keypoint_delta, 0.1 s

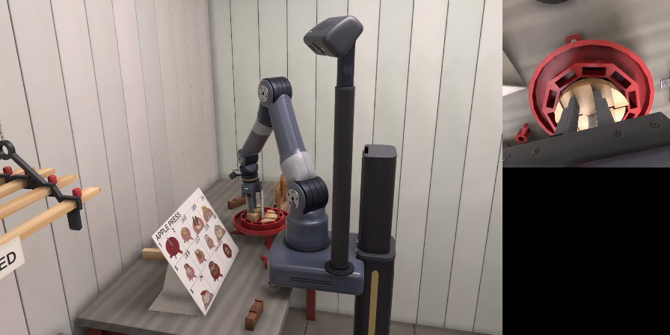R -17 701 1626, 6 100 -2, 27 0 96, 26. Base. Camera 817, -1 31 95, 100 3 0

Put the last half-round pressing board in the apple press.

R501513500503500511497500488 B500500500
